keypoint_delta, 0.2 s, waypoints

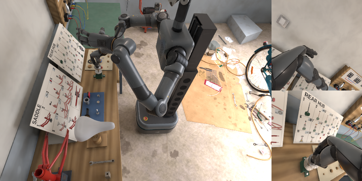R -240 808 852, -3 100 -6, -83 1 56, 3, tips 21 41 121, 24 53 122, 6 69 126, -14 58 121. L -192 435 693, -45 16 88, 90 8 44, 96, tips 17 13 122, 29 -106 123, 6 -107 125, -18 -107 121. Base. Camera 1754, 5 79 61, 100 -7 0

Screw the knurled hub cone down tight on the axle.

R502500506497501504506501502t500524488i499491496m500484494r500500500 L502498503500502501500501501 B500500500
